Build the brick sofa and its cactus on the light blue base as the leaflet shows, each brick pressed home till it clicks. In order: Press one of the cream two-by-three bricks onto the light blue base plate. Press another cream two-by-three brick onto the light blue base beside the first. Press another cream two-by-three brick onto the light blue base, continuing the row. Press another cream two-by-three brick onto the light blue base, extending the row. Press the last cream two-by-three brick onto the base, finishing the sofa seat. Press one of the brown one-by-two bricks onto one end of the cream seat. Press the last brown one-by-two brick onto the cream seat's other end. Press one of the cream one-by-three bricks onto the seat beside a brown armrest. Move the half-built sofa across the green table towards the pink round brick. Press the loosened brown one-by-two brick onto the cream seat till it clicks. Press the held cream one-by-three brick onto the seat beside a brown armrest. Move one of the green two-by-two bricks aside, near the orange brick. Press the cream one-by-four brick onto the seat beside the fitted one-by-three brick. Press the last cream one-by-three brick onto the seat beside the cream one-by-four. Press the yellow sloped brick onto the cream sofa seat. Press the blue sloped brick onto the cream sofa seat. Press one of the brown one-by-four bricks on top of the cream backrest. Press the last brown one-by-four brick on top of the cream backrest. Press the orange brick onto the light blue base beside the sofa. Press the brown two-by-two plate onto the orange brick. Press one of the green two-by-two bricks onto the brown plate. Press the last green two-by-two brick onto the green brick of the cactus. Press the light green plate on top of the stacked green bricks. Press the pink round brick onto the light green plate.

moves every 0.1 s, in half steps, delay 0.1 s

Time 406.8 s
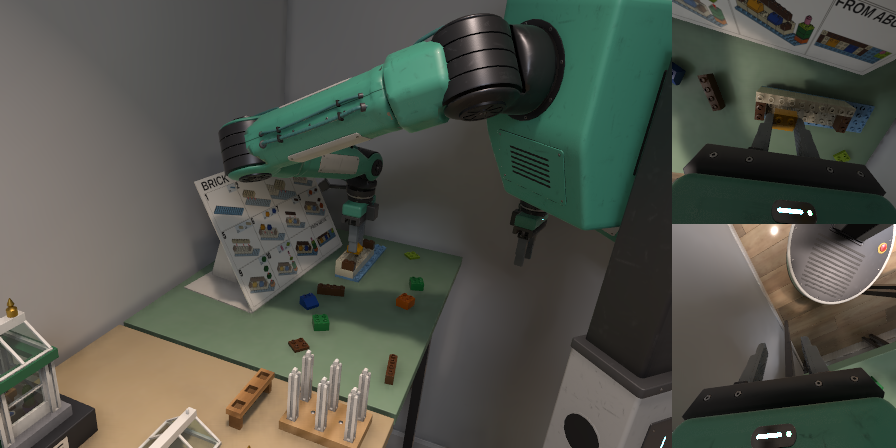C523 R627637535500600500440500420049e701610486 L523639540500600501538499592031e469560468

hold
hold
L504498499
hold
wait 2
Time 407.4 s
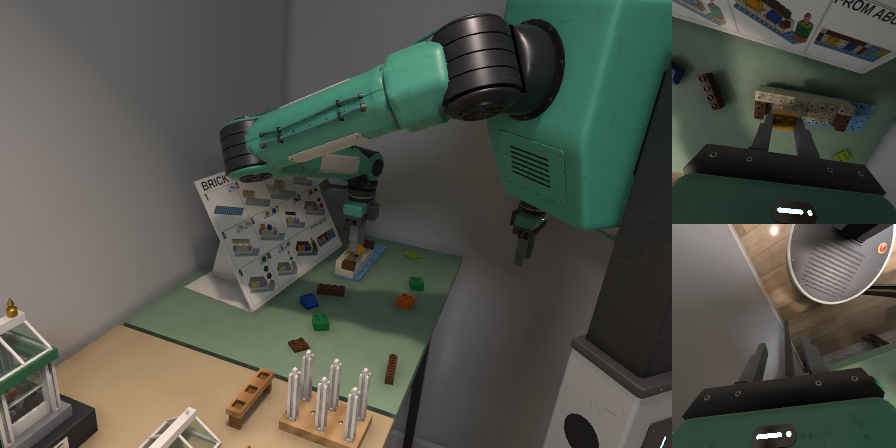C523 R627636535500600500440500420049e701610486 L524639540500600501539499592031e470560468

L502512496
L502524496498500501500
L500528497
L497524500
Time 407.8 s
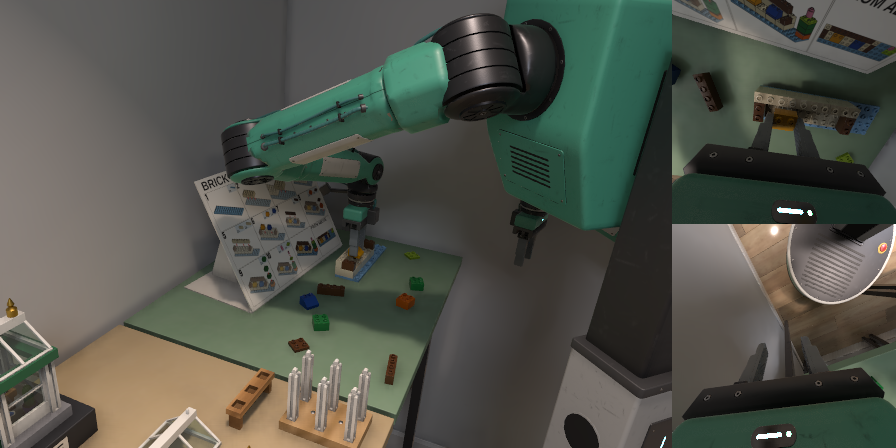C523 R627636535500600500440500420049e701610486 L524642540500600500539500592031e470562468

L497520500
L497512500
L498506497
L499500496
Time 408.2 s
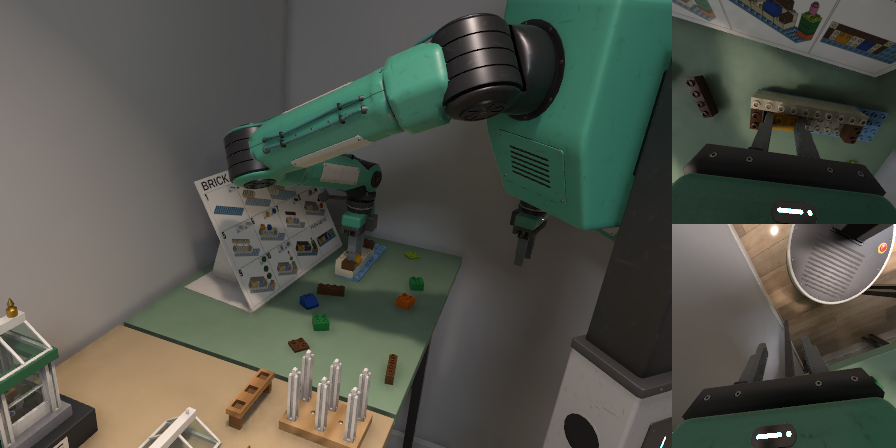C523 R627636535500600500440500420049e701610486 L523646540500600500539500592031e472563468

L502500499
L503500505
hold
hold
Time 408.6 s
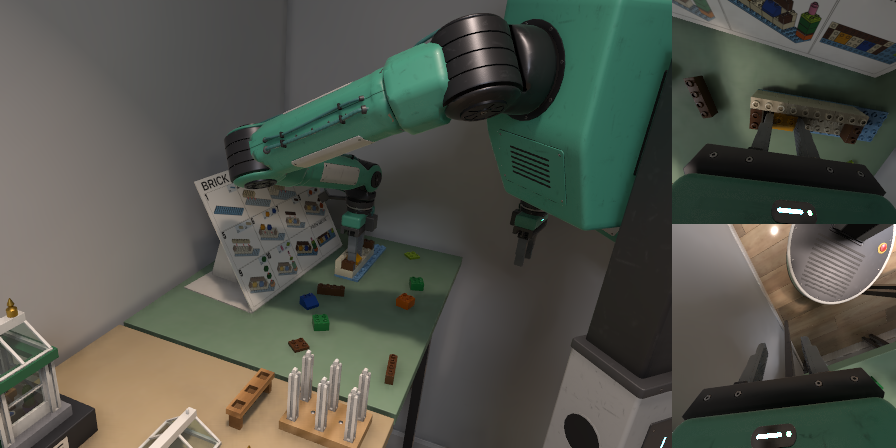C523 R627636535500600500440500420049e701610486 L523646541500600500539501592031e472563468

hold
hold
L502510499
L502516496
L502520496
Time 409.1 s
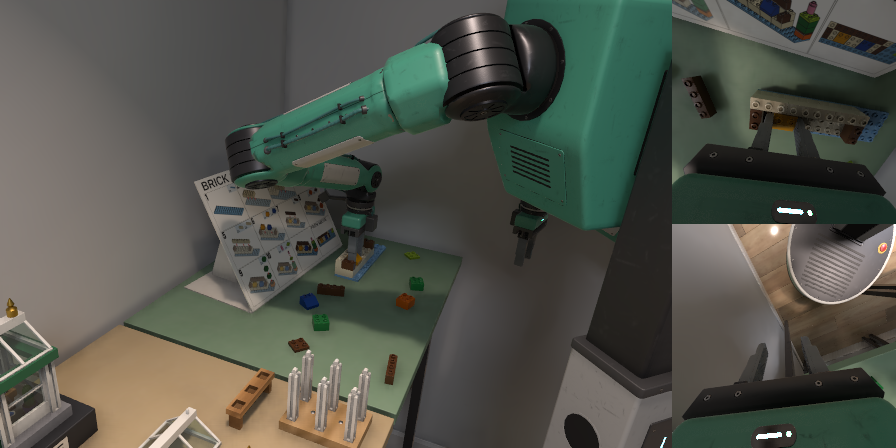C523 R627636535500600500440500420049e701610486 L524647541500600500539500592031e472564469

hold
L500508497
L500498497499500498510
L500496497499500498507
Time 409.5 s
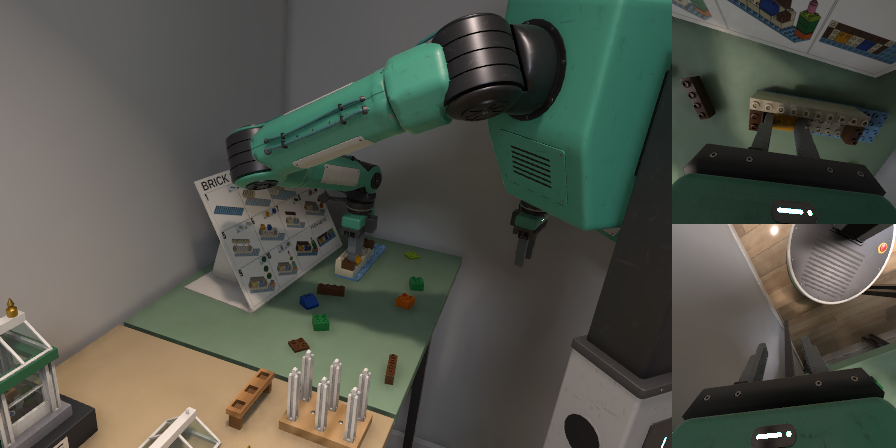C523 R627637535500600500440500420049e701610486 L523647541500600500539500592032e472564469

hold
hold
hold
L502498499
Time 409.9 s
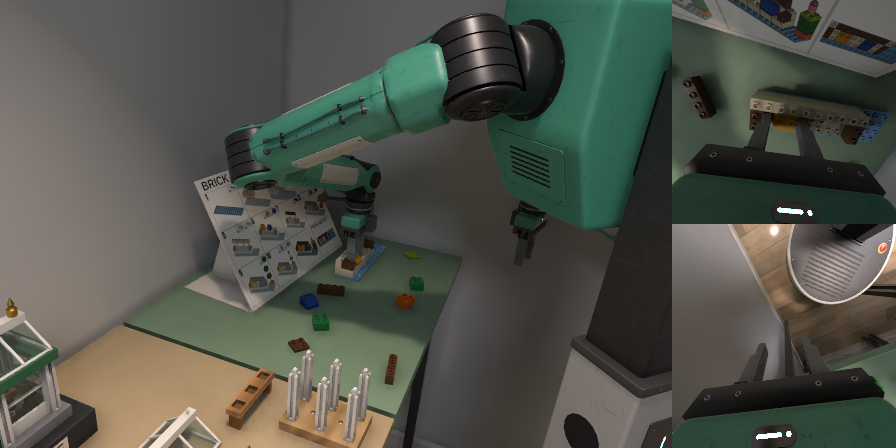C523 R627636535500600500439500420049e701610486 L523646541500600500539500592038e472564468

hold
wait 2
L502478499
L498458494500500500512
L485448471500508500500
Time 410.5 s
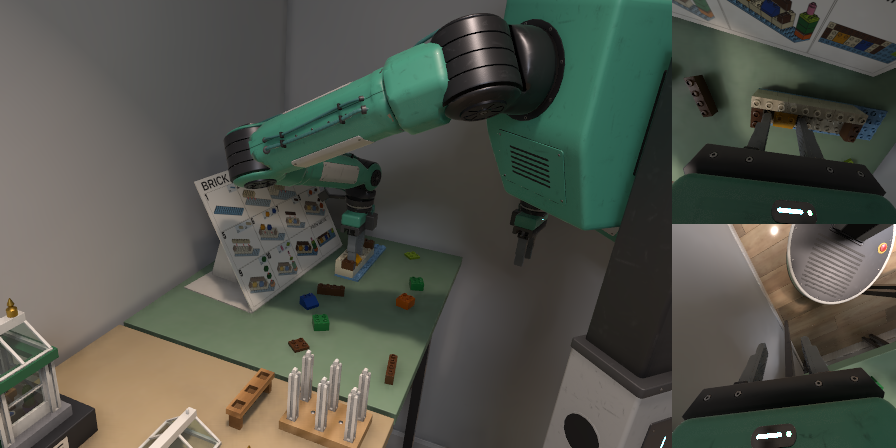C523 R627636535500600500440500420049e701610486 L524644541500600500539500592038e472563468

L467454442500520500500
L451470412500530500500
L440488393500536500500
L436500386500538500500e454452398
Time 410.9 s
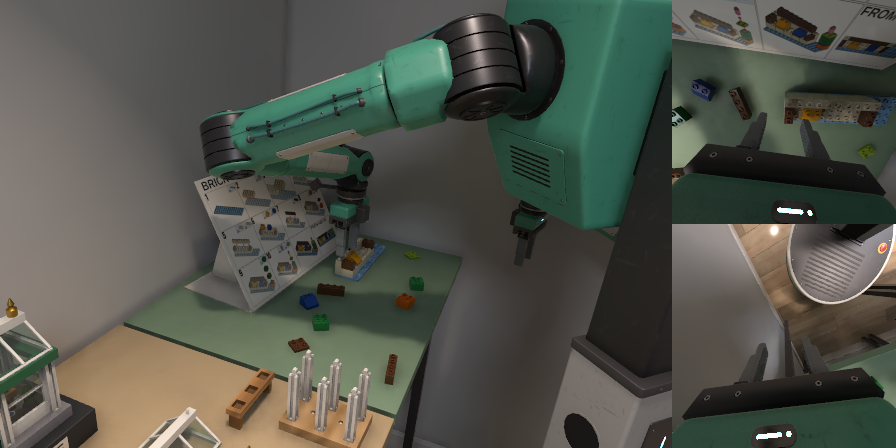C523 R627637535500600500440500420049e701610486 L516636527500600500553500585050e464557458

L436506386500538500500
L440518396500536500500
L446532406500532500500
L461534430500524500500
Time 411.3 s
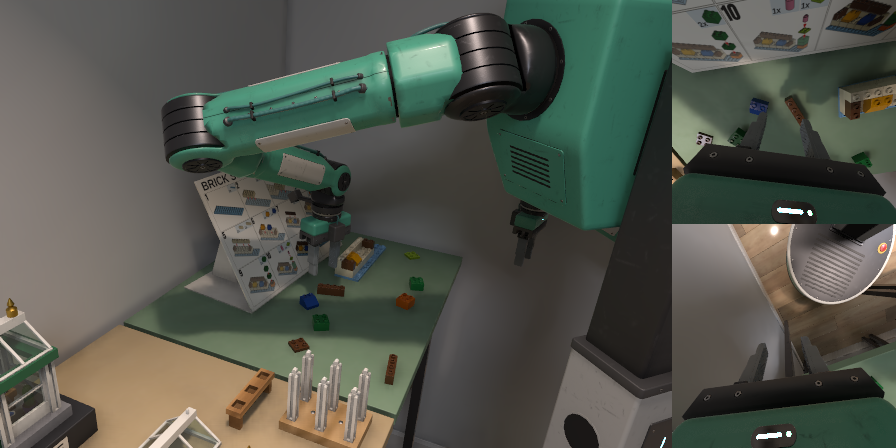C523 R627636535500600500439500420049e701610486 L502639504500600500574500568050e456547436

L476530456500514500500
L491518480500506500500
hold
L502498499
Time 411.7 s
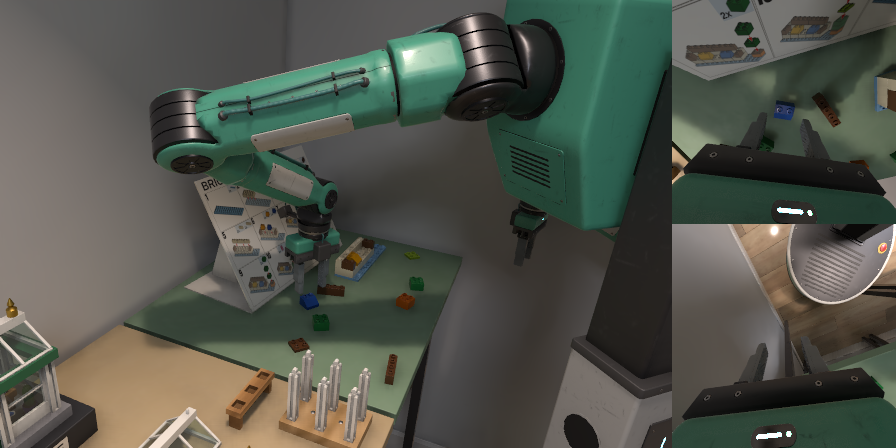C523 R627636535500600500439500420049e701610486 L498644496500600500580500560050e454545427

hold
L502500499
L502512499498500501500
L502524499497502500500
L502532499
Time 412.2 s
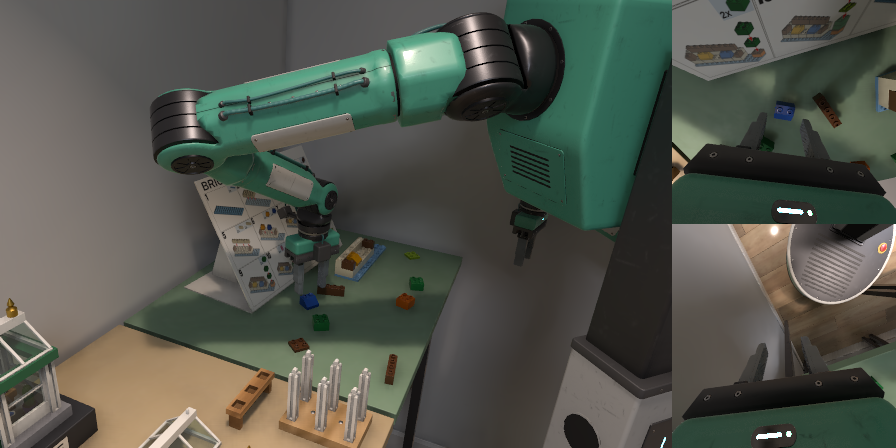C523 R627636535500600500440500420049e701610486 L498645496500600500580500560050e455545427

L502534499500500500500
L500526497
L502514499
L502506499
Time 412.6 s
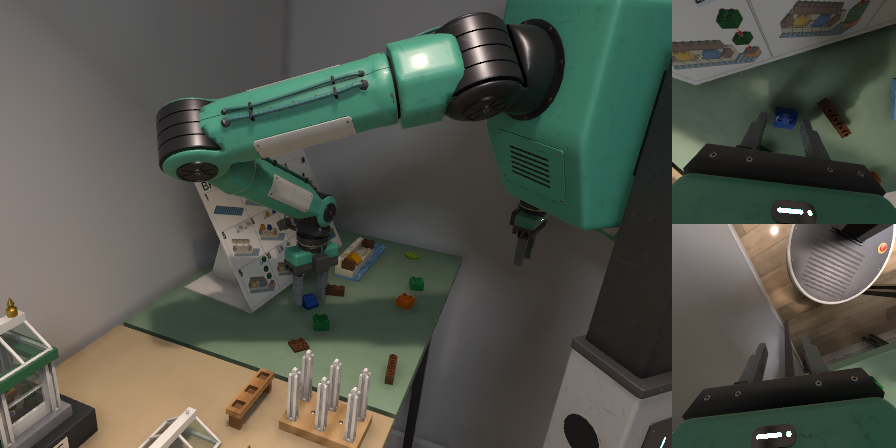C523 R627636535500600500440500420049e701610486 L497652496500600499580500560050e456548429

hold
hold
L502498499500500500471
hold
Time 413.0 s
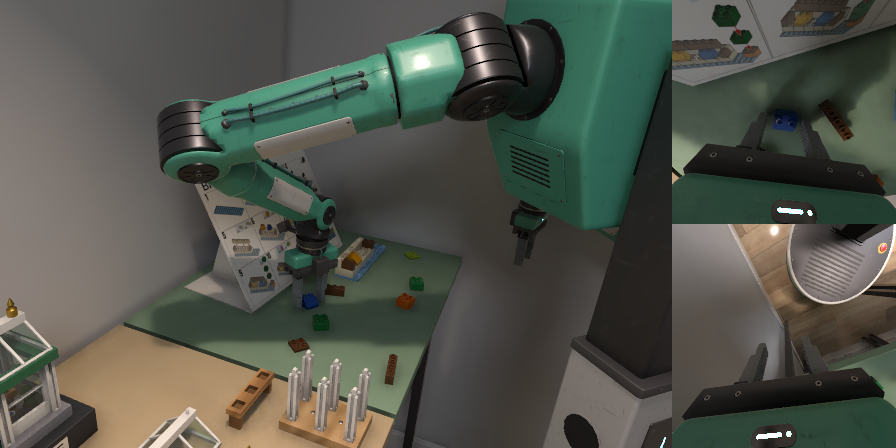C523 R627636535500600500440500420049e701610486 L497653496500600499580500560050e456549430

hold
hold
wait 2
L502476499
L504452502500498500500
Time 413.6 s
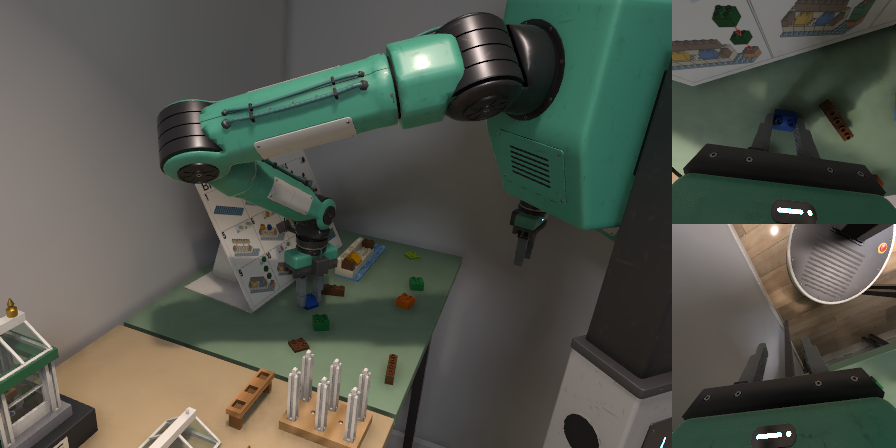C523 R627636535500600500440500420049e701610486 L497653496500600499580500560031e456549430

L513430522500494500500
L528422547500488500500
L546442580500480500500
L559474605498474501500e522534604
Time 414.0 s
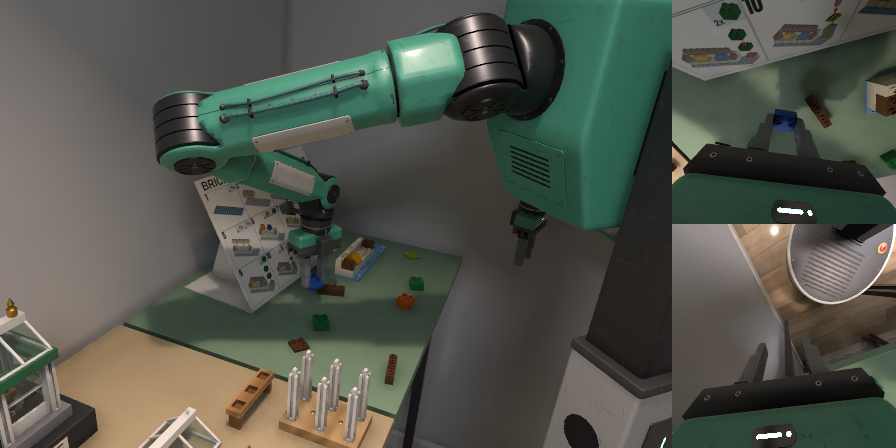C523 R627636535500600500440500420049e701610486 L500641501501600500577500564031e455546430

L566492620498470501500e533544621
L568496618500468500500e542542620
L568498616502468499500
L566496615503470500500
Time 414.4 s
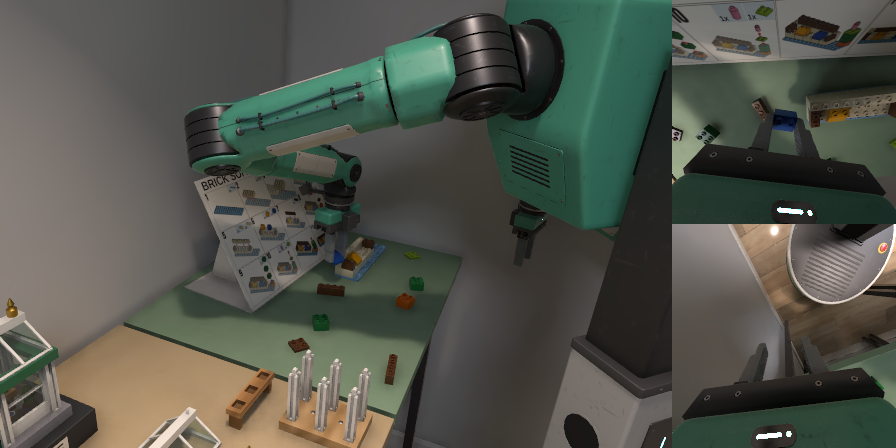C523 R627637536500600500440500420049e701610487 L512638524501600498562501578031e461554453

L563498612501472502500
L559500605501472502500
L547504582500478500500
L532506553503486500500
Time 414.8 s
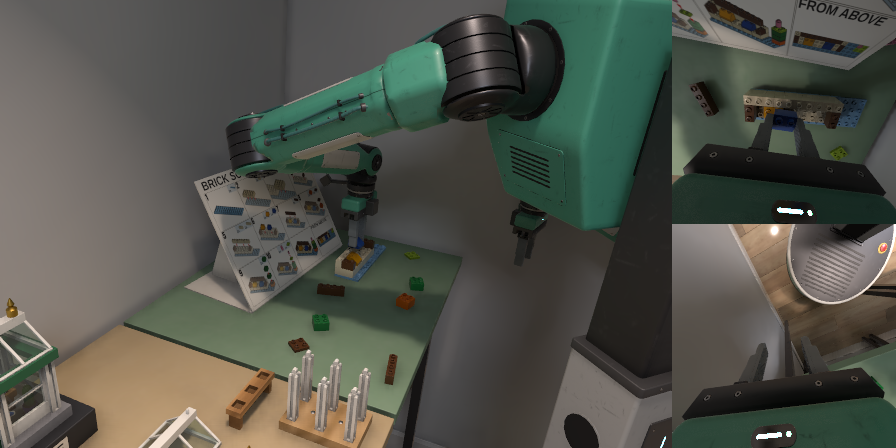C523 R627636535500600500440500420049e701610486 L525638548501600499544501590031e473560475

L516504526503494500500
hold
hold
hold
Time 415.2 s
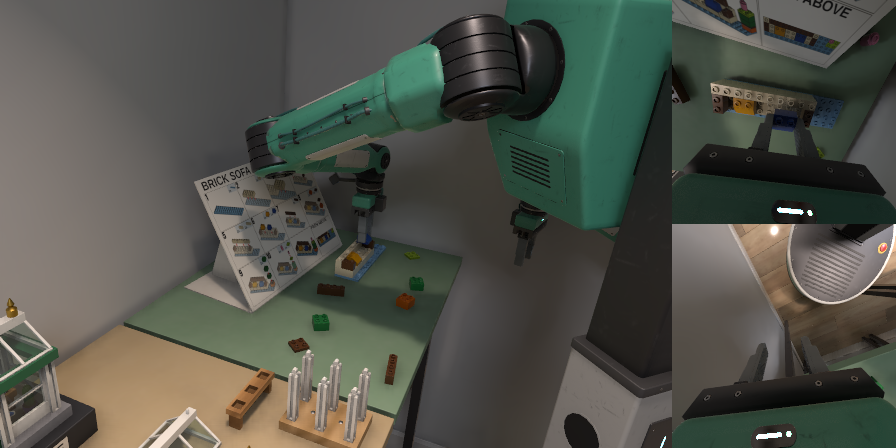C523 R627636535500600500440500420049e701610486 L530639556501600499538500593031e479562481

hold
hold
L502510496
L504522495
L502528496
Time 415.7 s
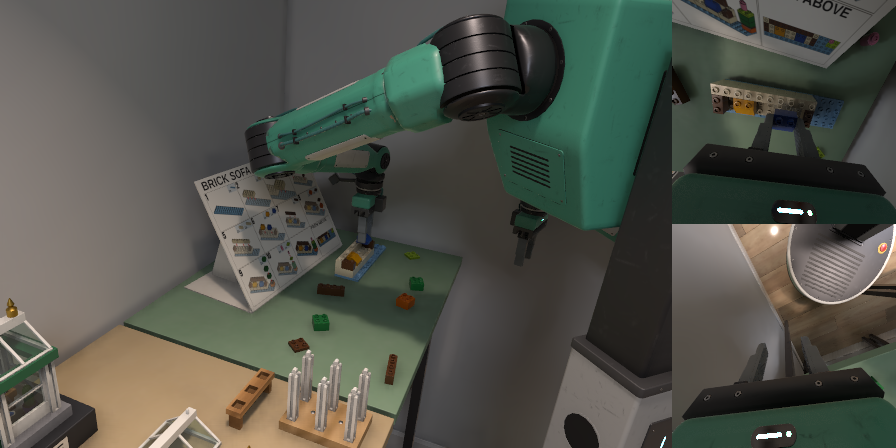C523 R627637535500600500439500420049e701610486 L530640556501600499538500592031e479563481

L499526498
L497520500
L497514500
L498504497
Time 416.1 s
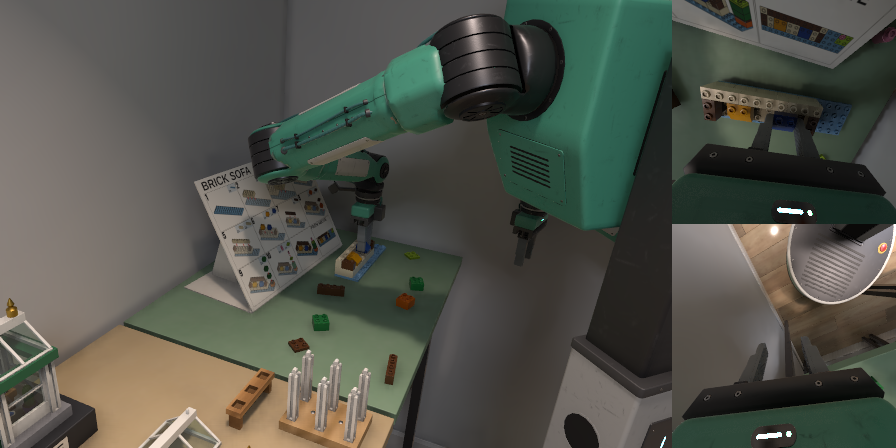C523 R627637535500600500440500420049e701610486 L530645555501600499538500592031e480565481

hold
L502498499
L502500503
L503500505
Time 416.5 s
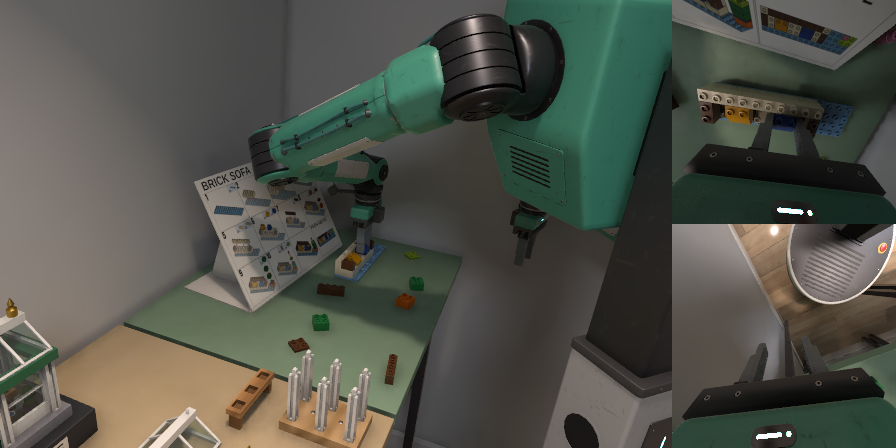C523 R627636535500600500440500420049e701610486 L529646555501600499538500592031e480565480

hold
hold
hold
L500508497
L500518497
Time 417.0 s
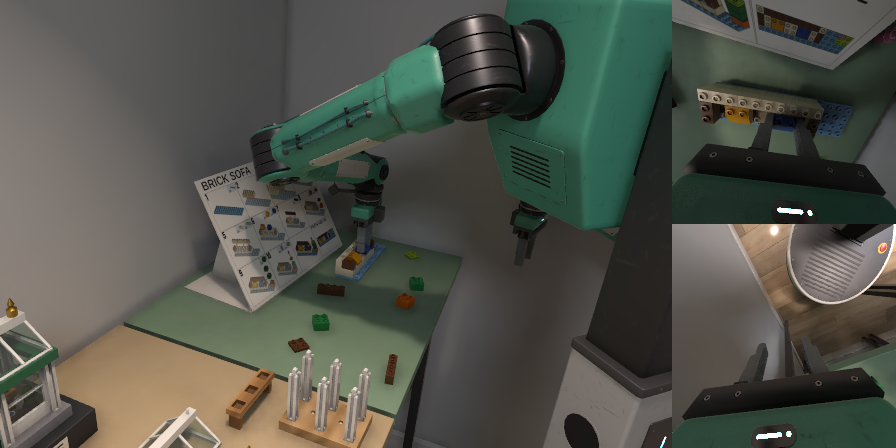C523 R627637535500600500440500420049e701610486 L530646556501600499538500592031e481566481

L502520496
L502516496
L500508497
L500498497500500500510
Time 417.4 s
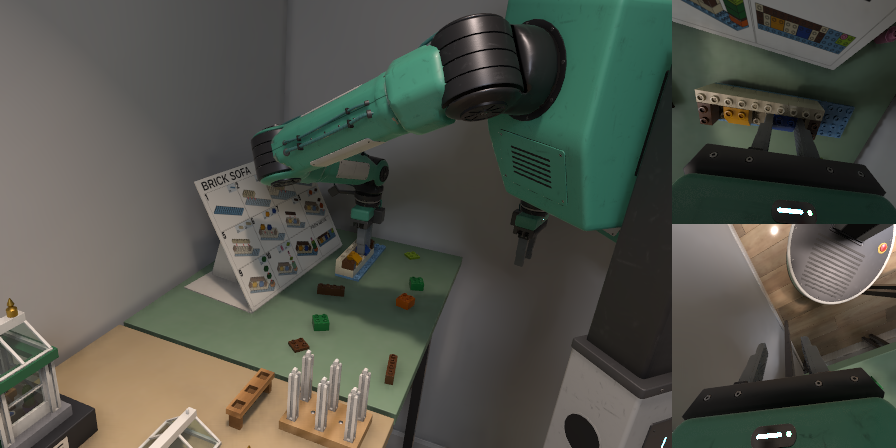C523 R627636535500600500440500420049e701610486 L530647556501600500538500592031e481566481

L500496497500500500507
hold
hold
hold
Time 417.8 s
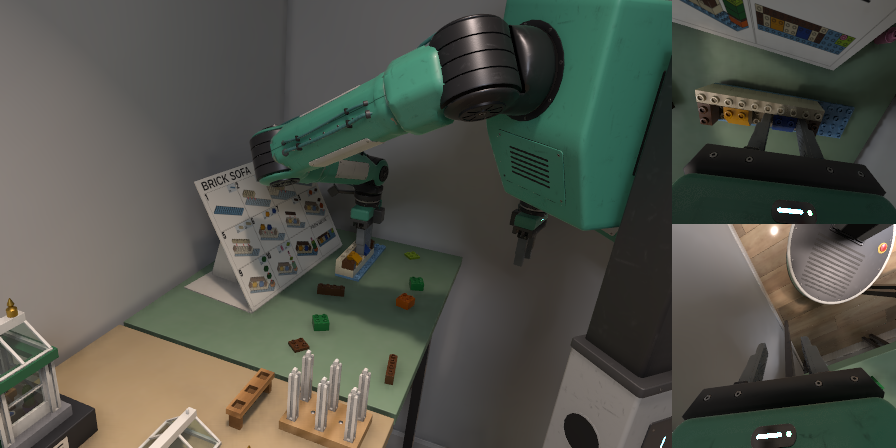C523 R627637536500600500440500420049e701610486 L530647556501600499538500592038e481566481

hold
hold
L502474499
L505454507500500500540e494476512
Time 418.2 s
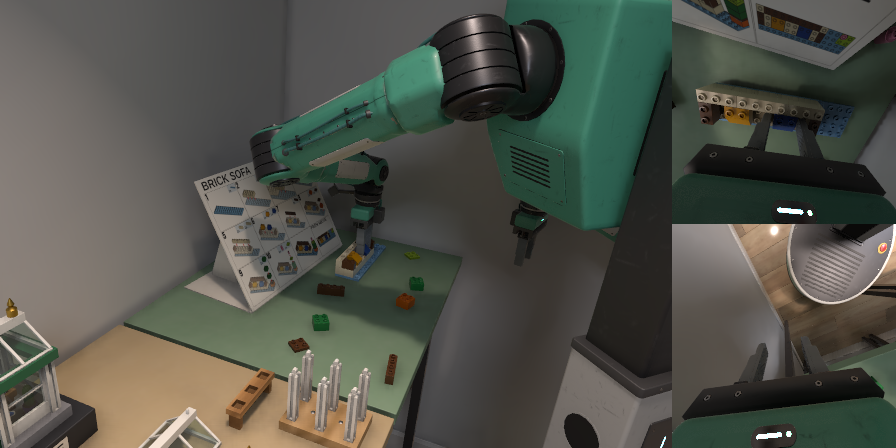C523 R627637535500600500440500420049e701610486 L530647556501600499538500592038e481566481

L516460537500500500540
L529480553500500500530
L529494492
L516496408
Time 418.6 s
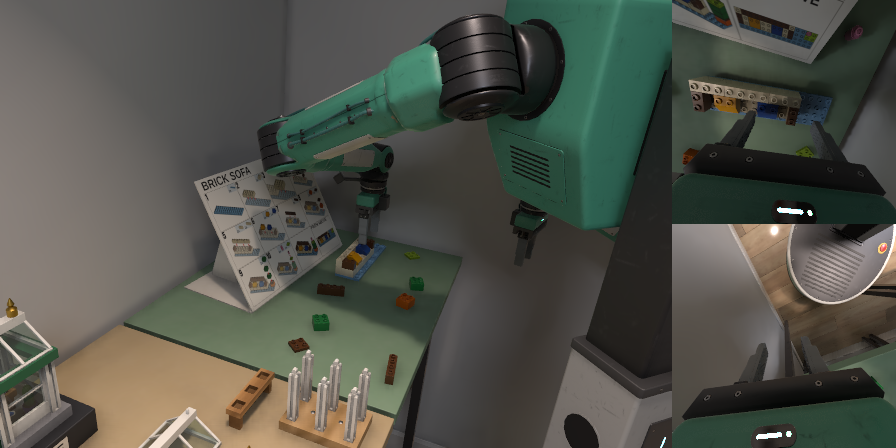C523 R627637535500600500440500420049e701610486 L534640563501600500538500592082e484563487

L504500356
L502498350
L503500354
L506502355497498500500e455494414
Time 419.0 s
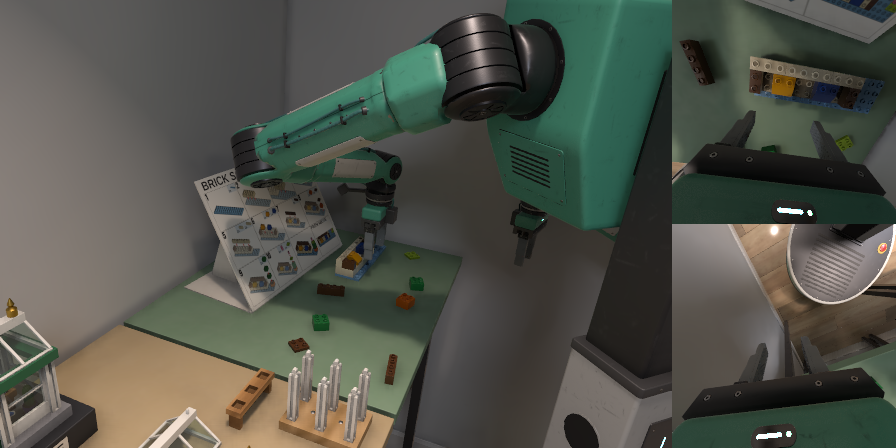C523 R627636535500600500440500420049e701610486 L535640535501600501538499592082e474564472

L507500356497494500500
L505500353498492501500
L504500351498492501500
L505500353500492500500
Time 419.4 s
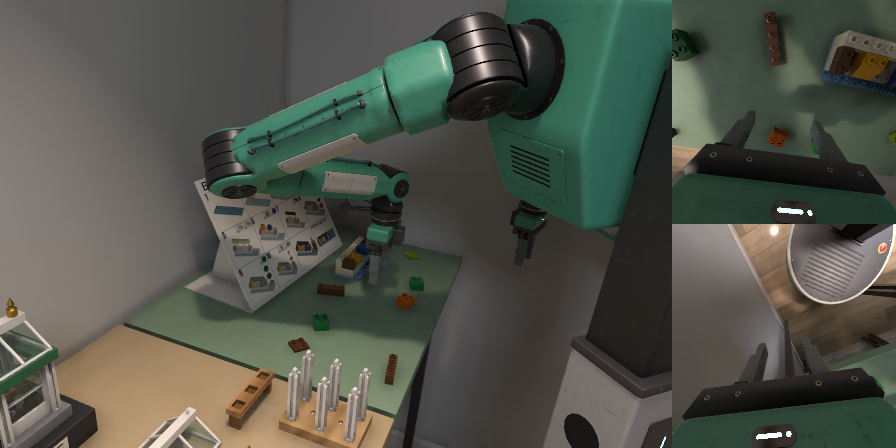C523 R627637535500600500440499420049e701610486 L536640506500600500534500594082e465563453

L505498357500490500500
L507500356498490501500
L507500359498492501500
L507502356499492498500
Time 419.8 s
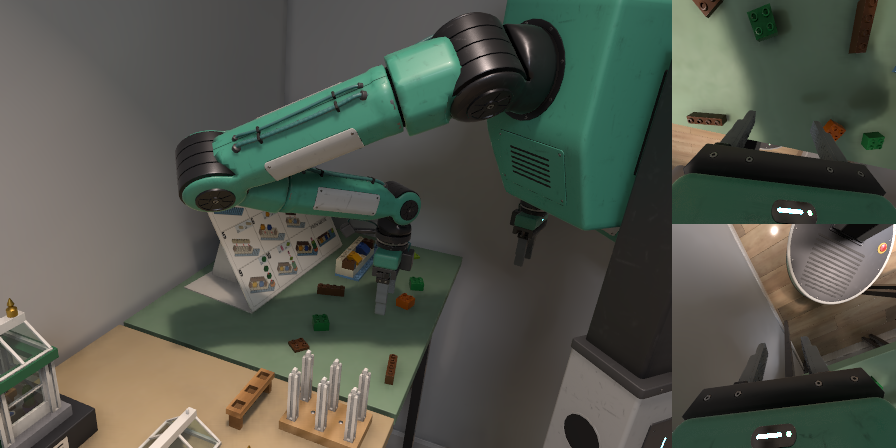C523 R627636535500600500440500420049e701610486 L537640476500600500528500596082e461561433

L505506360500490500500
L506512372498490501500
L505518399498494501500
L503520434500496500500
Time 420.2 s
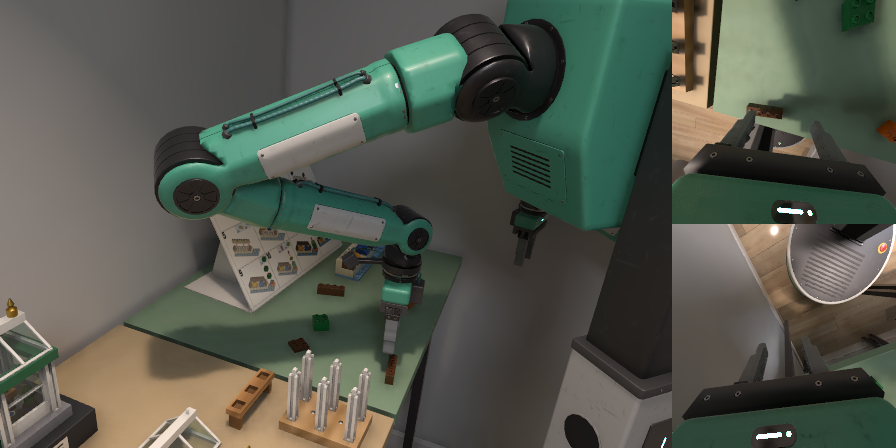C523 R627636535500600500440500420049e701610486 L538642448500600500522500598082e459555413

L502514467e500494490
L502504489
hold
hold
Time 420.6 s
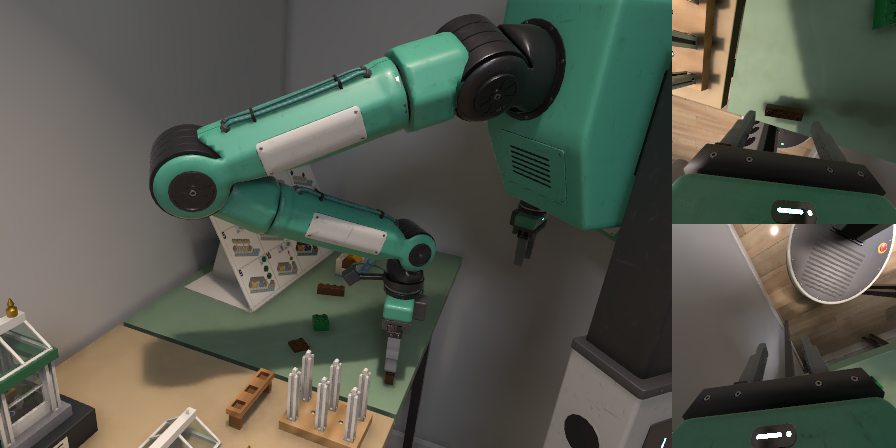C523 R627636535500600500440500420049e701610487 L538644442500600500521500598082e460553409

L502512499
L502524499
L502534499
L502534499
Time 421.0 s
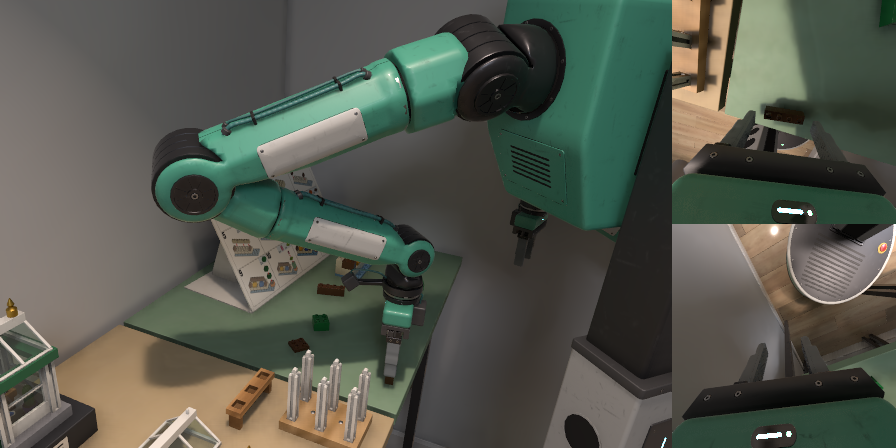C523 R627636535500600500440500420049e701610487 L538648442500600500521500598082e460555409

L502526499
L502516499
L502508499
hold
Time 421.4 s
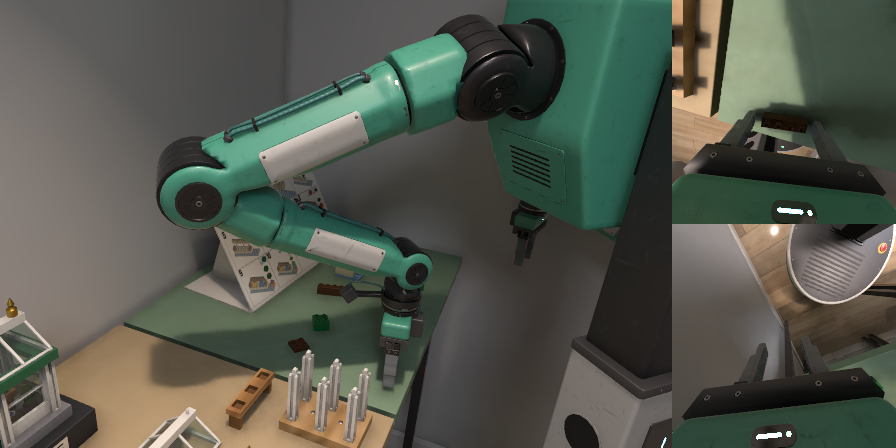C523 R627636535500600500440500420049e701610487 L538653442500600500521500598082e461558410

hold
L502498499500500500471
hold
hold
hold
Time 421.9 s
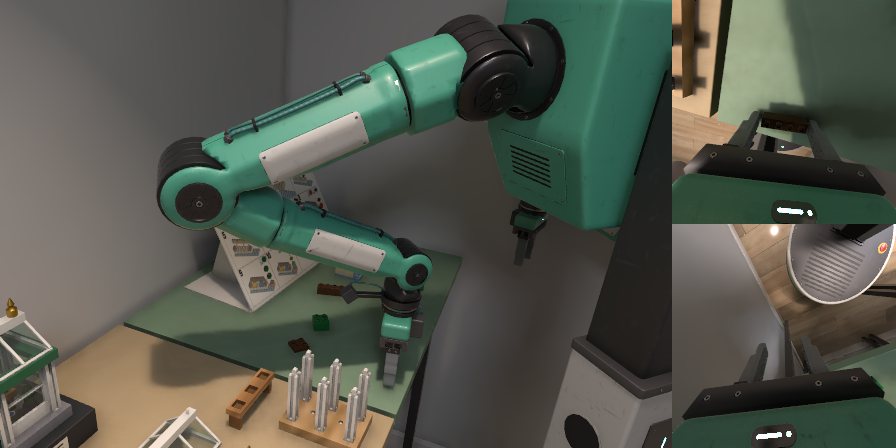C523 R627636535500600500440500420049e701610487 L539653442500600500521500598063e461558410

hold
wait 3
L502474499
L501446504
L497420527
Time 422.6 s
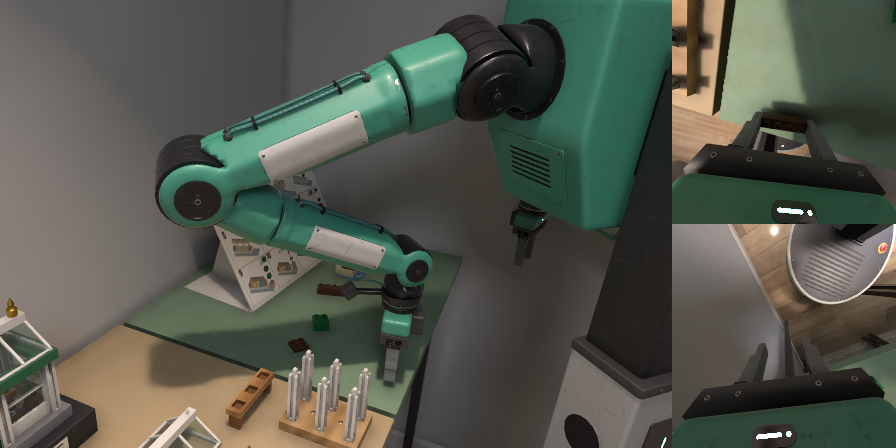C523 R627636535500600500440500420049e701610487 L538650442500600500521500598063e461557410

L492420545500502500500
L494450533
hold
L502498499
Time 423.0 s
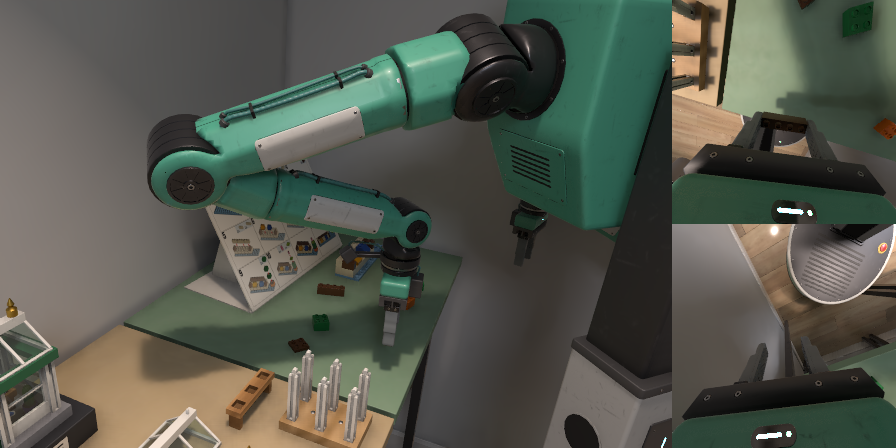C523 R627637535500600500440500420049e701610487 L537637448501600500521500598063e458551411

hold
L501498502
L498494521500502500500
L493490546
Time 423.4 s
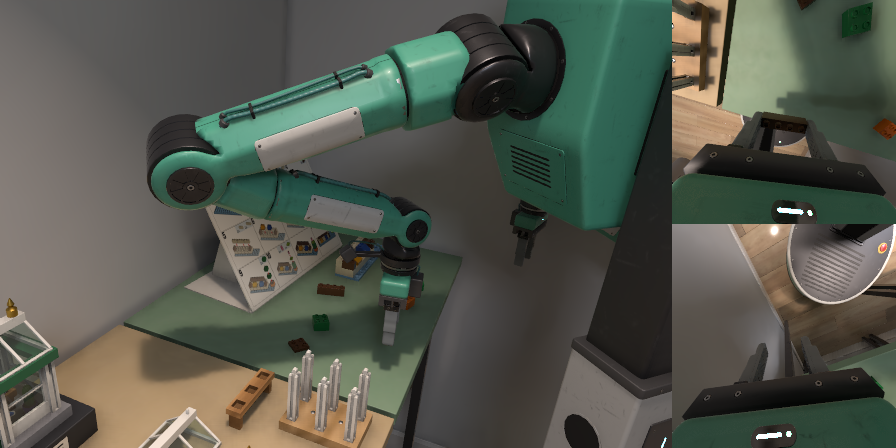C523 R627636535500600500440500420049e701610487 L537637449500600500522500598063e458551411

L486488581500504500500
L479492610500506500500e496510568
L477494628500508500500
L476496634500508500500
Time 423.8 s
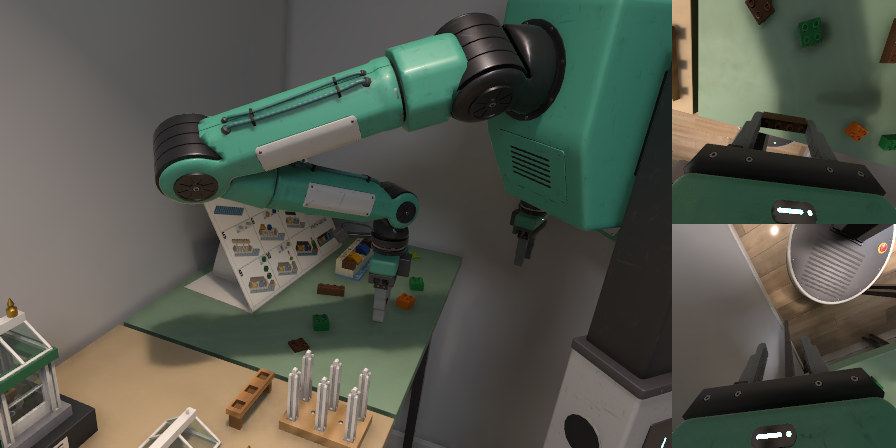C523 R627637535500600500440500420049e701610487 L533635468501600500525500597063e457552420

L476498634501506502500
L476498634501506502500
L476498634501508502500
L476496634502508499500
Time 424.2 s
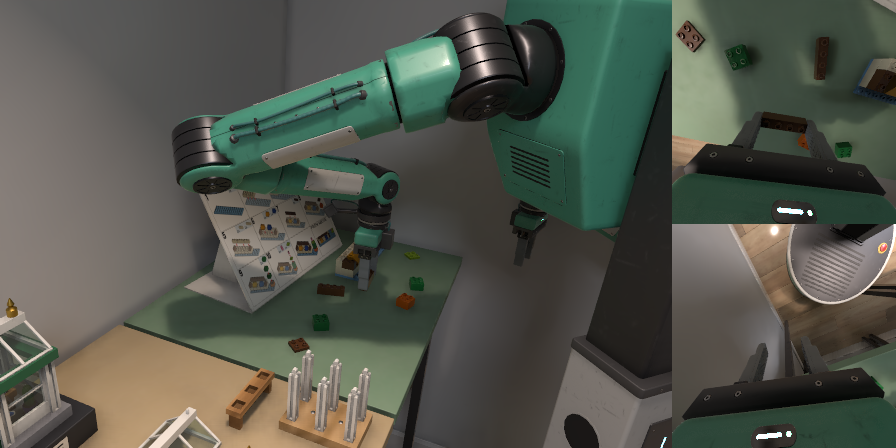C523 R627636535500600500440500420049e701610487 L527635496500600499530501595063e459555437

L476498634502506499500e518500585
L474498635503506500500
L477498631501506502500
L479500620501506502500
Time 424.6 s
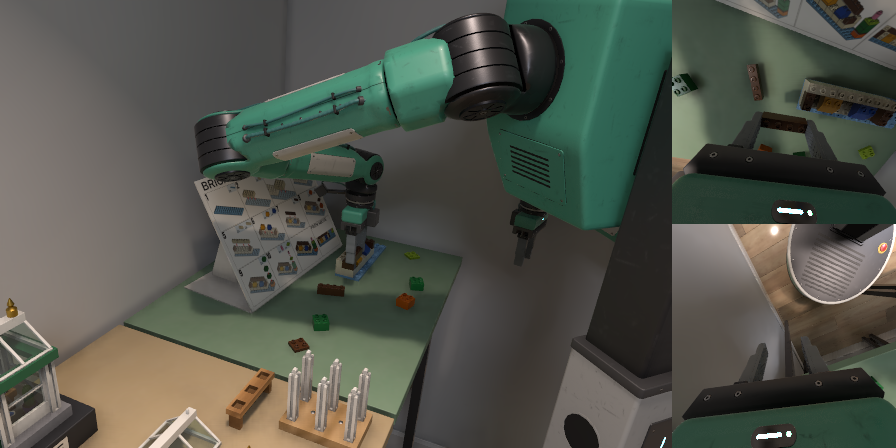C523 R627636535500600500440500420049e701610486 L522635525501600499535500594063e462556455

L484504592501506502500
L489506564
L493504529
L499500508
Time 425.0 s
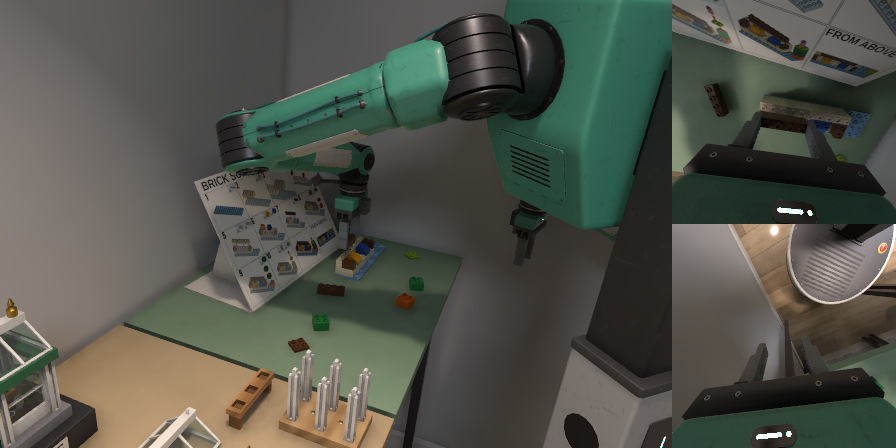C523 R627637535500600500440500420049e701610486 L518636543500600499538501593063e468558468

hold
hold
L497512500
L497524502
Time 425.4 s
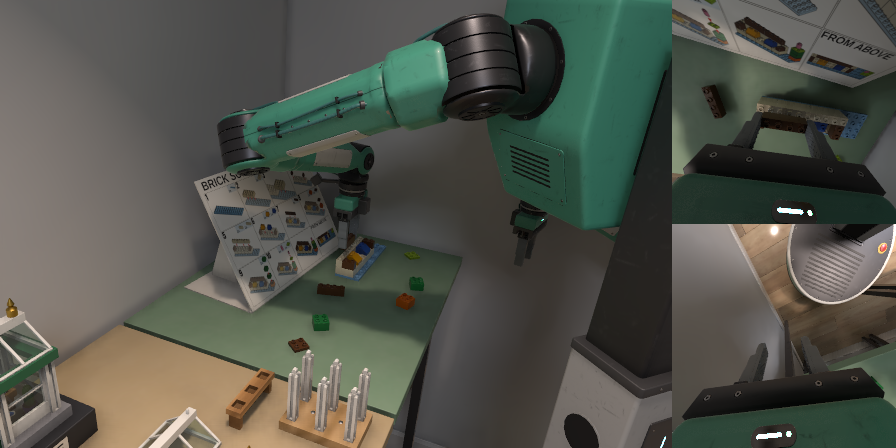C523 R627636535500600500440500420049e701610486 L518637543500600500538500593063e469558469

L502524499
L505516497502500499500
L503506493
hold
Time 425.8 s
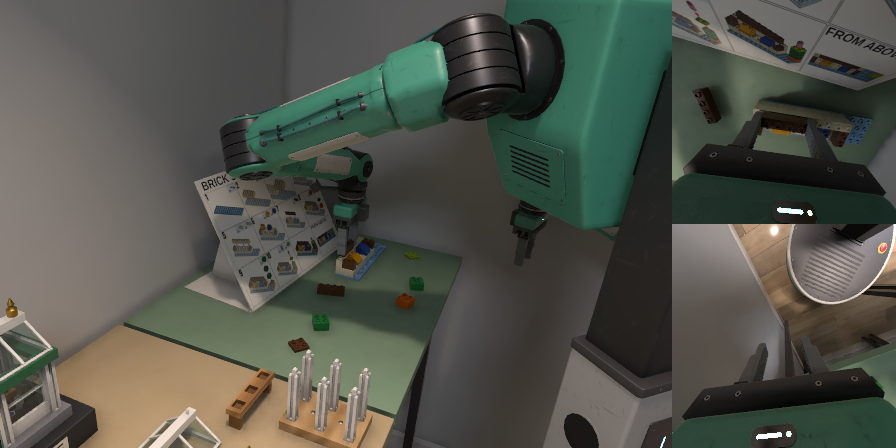C523 R627637535500600500440500420049e701610486 L518641544500600500538500593063e470560469

L502500499
L503500505
hold
hold
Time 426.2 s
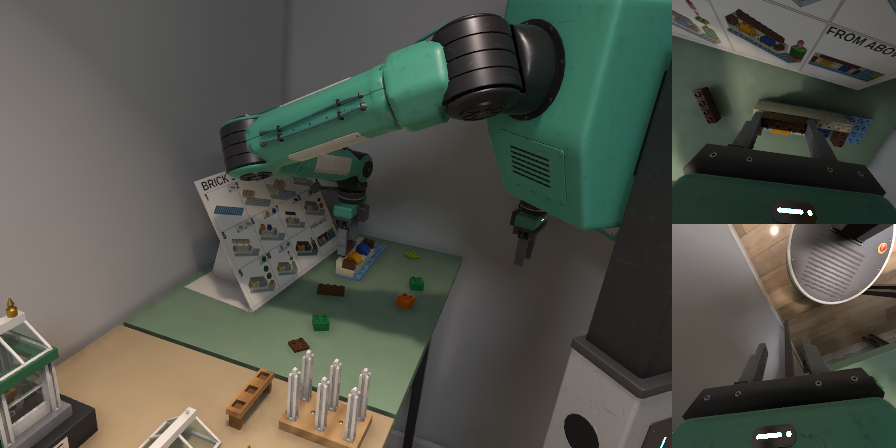C523 R627636535500600500440500420049e701610486 L518641544500600500538500593063e470560469

hold
hold
L502510499
L502518496
L502520496
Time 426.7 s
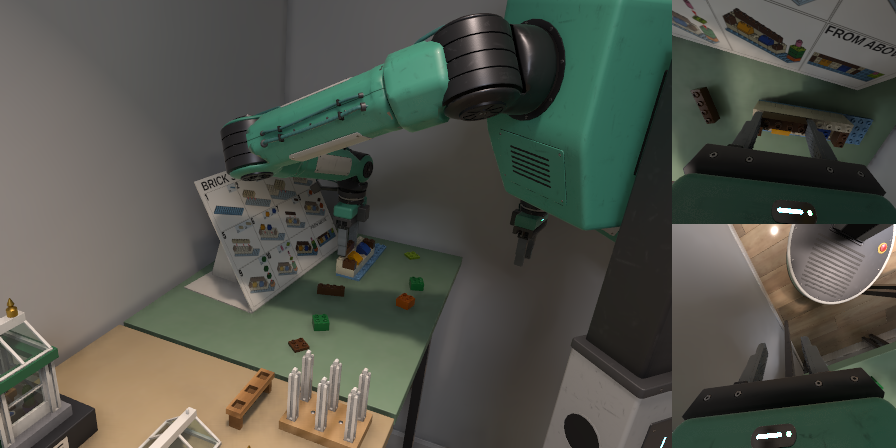C523 R627636535500600500440500420049e701610486 L518642544500600500538500593063e470560469

L502518496
L502510496
L500500497500500500510
L500498497500500500507
